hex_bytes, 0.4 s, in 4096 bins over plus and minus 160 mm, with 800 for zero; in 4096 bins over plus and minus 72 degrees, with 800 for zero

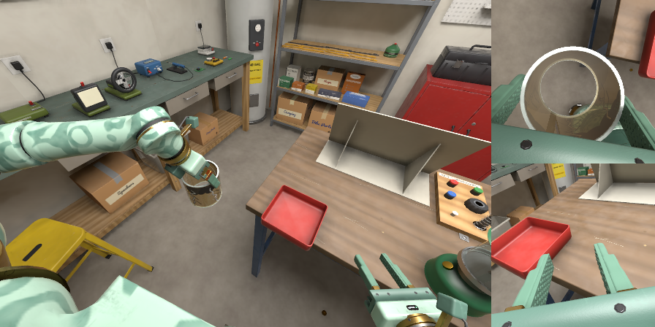R 293 468 155, -1 29 96, 100 -5 3, 50. L -128 401 362, 21 93 31, 82 0 -57, 103. Base. Head 21 45. Camera 1452, 0 70 71, 100 0 0

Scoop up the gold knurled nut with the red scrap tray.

67364168C97B93D4216E8800800800800800800266800800800800800
